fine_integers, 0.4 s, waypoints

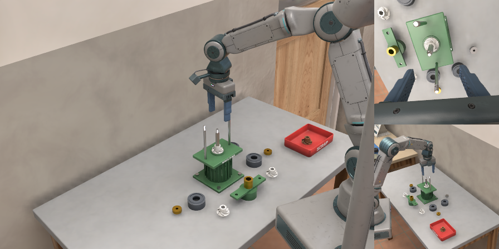R 481 258 1031, 0 0 -100, 97 24 0, 72. Camera -646 734 1719, 82 -26 -51, -34 -94 -6
48082,25775,103126,-19416,-24689,-59,7203

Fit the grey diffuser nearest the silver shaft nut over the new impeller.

54083,20463,104511,-18810,-25154,-81,7203
